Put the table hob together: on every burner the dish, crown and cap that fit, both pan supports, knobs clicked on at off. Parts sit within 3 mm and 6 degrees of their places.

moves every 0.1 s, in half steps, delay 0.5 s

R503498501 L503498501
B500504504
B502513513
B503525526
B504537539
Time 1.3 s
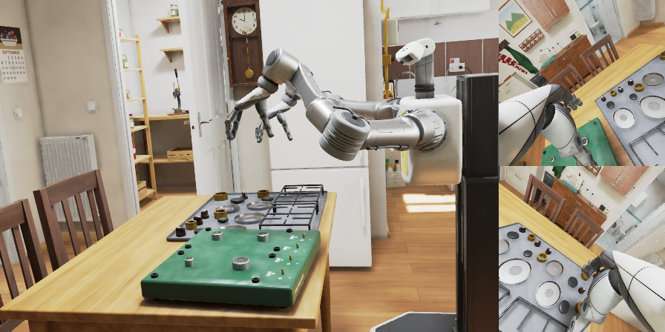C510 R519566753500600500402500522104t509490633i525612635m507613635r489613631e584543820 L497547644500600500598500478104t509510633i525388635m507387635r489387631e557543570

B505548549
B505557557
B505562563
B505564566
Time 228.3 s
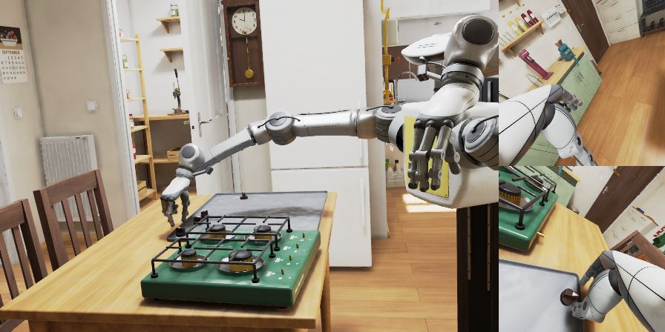C510 R429621677500600500436500423021t514524634i516577636m507547580r489543571e526550712 L572547458500600501570499572104t509510633i525388635m506387635r489387631e680500490

R508516495500474500500i500494499
R508518495500482500500t501504500i501494500
R508520495500490500500t501506500i500495500
R508512497t501506499i500496500
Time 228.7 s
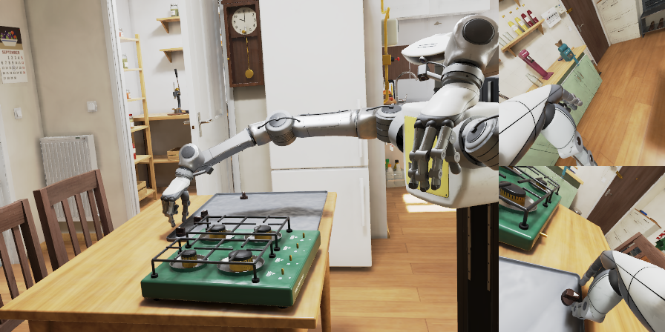C510 R429622676500600500442500418020t514525634i516575636m507547580r489543571e525553709 L572547458500600501570499572104t509510633i525388635m506387635r489387631e680500490

Rt501505500i500494500
Rt501505500i501495500
Ri501494500
Rt501505500i501494500
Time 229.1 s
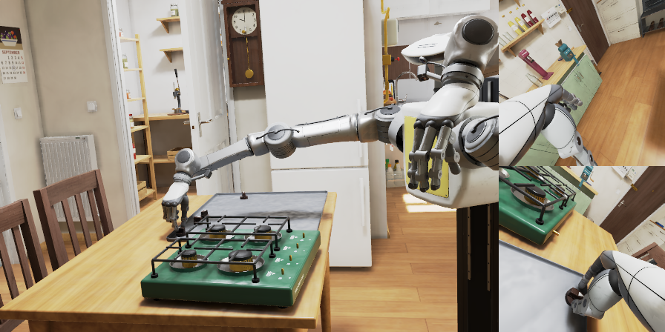C510 R430626675500600500454500411011t515530635i517568636m507547580r489543571e523563702 L572547458500600501570499572104t509510633i525388635m506387635r489387631e680500490

Rt501505498i501494498
Rt502516494i503485493m500500497r500500498
Rt503526489i505476488r500500497
Rt503528488i505474487m500500496r500500497
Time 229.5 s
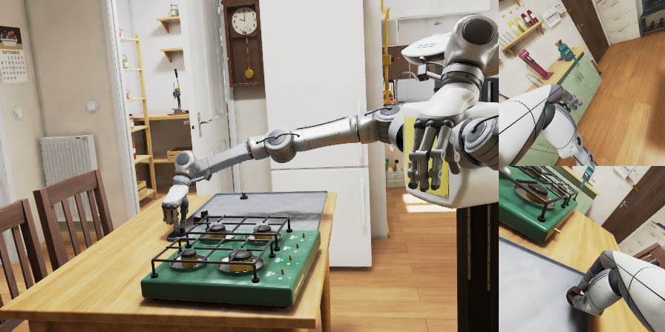C510 R430627675500600500455500411003t516536635i517563636m507547580r489543571e523565701 L572547458500600501570499572104t509510633i525388635m506387635r489387631e680500491

Rt503527489m500500497r500500497
Rt502526489m500500497r500500497
Rt502526489m500500497r500500497
R509492499t502526489m500500497r500501497
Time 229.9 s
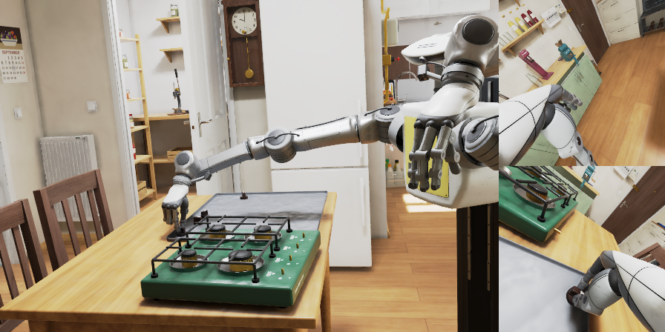C510 R429627675500600500455500411000t517538634i517560635m507547578r489543569e523565701 L572547458500600501570499572104t509510633i525388635m506387635r489387631e680500490

R511484498t502526489m500500497r500501497
R510476496t502526489m500500497r500501497
R508474497t502526489m500500497
R509478499t502526489m500500497r500501498
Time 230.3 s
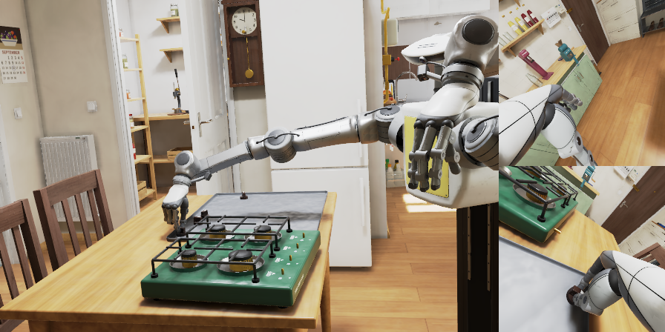C510 R430627675500600500455500411000t517538634i517560635m507547575r489543566e523565701 L572547458500600501570499572104t509510633i525388635m506387635r489387631e680500490

R508484497t502526489m500501498
Rt502526489m500501498r500502499
Rt502526489
Rt502526489
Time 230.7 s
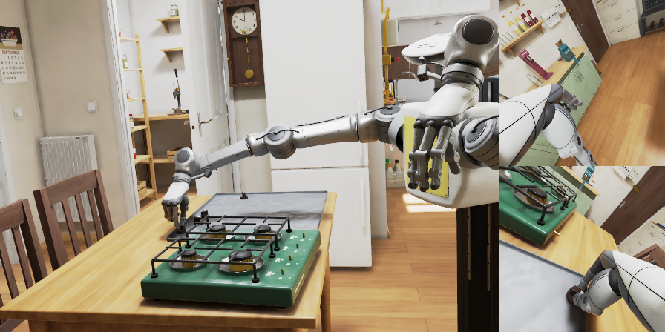C510 R430624675500600500455500411000t517538634i517560635m507547571r489545562e523562702 L572547458500600501570499572104t509510633i525388635m506387635r489387631e680500490

Rt502526489
Rt502526489
Rt502526489
R509498499t502526489
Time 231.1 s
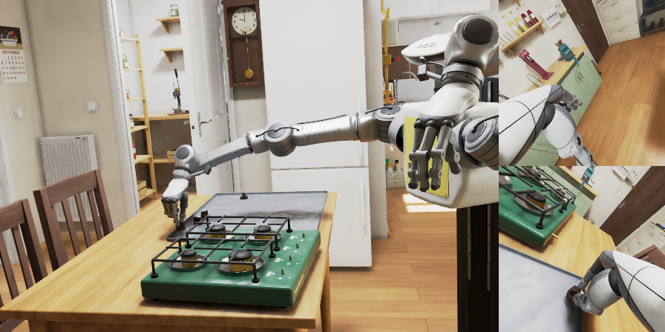C510 R430622675500600500455500411000t517538634i517560635m507548568r489547560e523560703 L572547458500600501570499572104t509510633i525388635m506387635r489387631e680500490

R511496498t502526489
R511496498t502526489
Rt502526489
Rt502526489
Rt502526489
R508490497t502526489
R510476496t502526489
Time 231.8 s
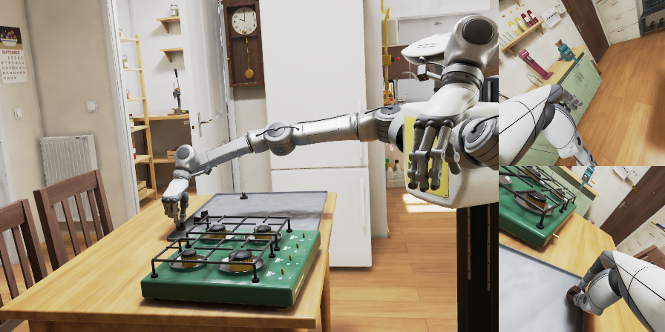C510 R430622675500600500455500411000t517538634i517560635m507548568r489547560e524558704 L572547458500600501570499572104t509510633i525388635m506387635r489387631e680500490

R513458490t502526489
R517438478t502526489
R529428459500498500500t502526489
R539426438t502526489
R549430423500498500500t502526489e512420509
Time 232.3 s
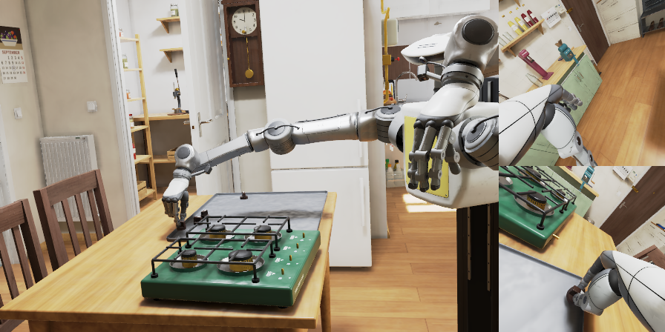C510 R430620675500600500455500411000t517538634i517560635m507548568r489547560e524556706 L572547458500600501570499572104t509510633i525388635m506387635r489387631e680500490

R552440413t502526489
R556450409499496498500t502526489
R557460406t502526489i505474487
R556466404t502526489
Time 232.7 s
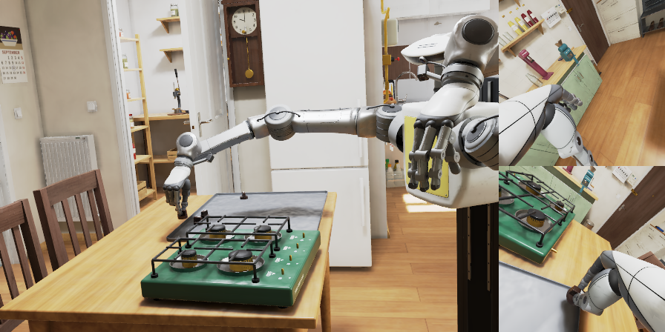C510 R435607667500600500455500411000t517538634i517560635m507548568r489547560e527541711 L572547458500600501570499572104t509510633i525388635m506387635r489387631e680500490

R557472401499498498500t502526489
R558476400499496498500t502526489
R558480400t502526489
R558482400498496501500t502526489
